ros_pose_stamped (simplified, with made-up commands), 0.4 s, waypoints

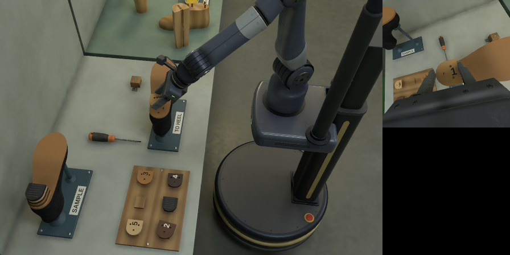R 513 177 1055, 61 1 -80, 1 -100 -1, 57. Base. Camera 291 1036 2067, 7 -60 -80, -99 -13 0
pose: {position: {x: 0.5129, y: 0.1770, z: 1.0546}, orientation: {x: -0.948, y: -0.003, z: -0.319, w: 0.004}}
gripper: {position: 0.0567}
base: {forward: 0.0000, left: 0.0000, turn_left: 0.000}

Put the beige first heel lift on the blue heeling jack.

pose: {position: {x: 0.5129, y: 0.1775, z: 1.0503}, orientation: {x: -0.948, y: 0.001, z: -0.319, w: 0.001}}
gripper: {position: 0.0440}
